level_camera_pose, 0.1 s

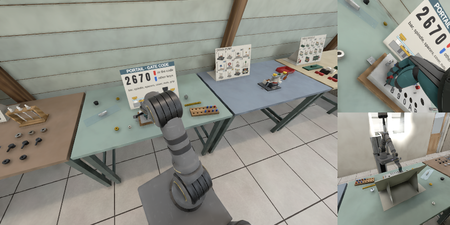R -159 637 549, 0 100 0, -30 0 95, 5, tips 12 30 104, 20 47 106, 6 49 105. Base. Camera 688, 0 74 68, 100 0 0
R460659387500600500470500595005t500500500i500500500m500500500 B500500500

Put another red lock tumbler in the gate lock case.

Rt500499500i500501500m500501500
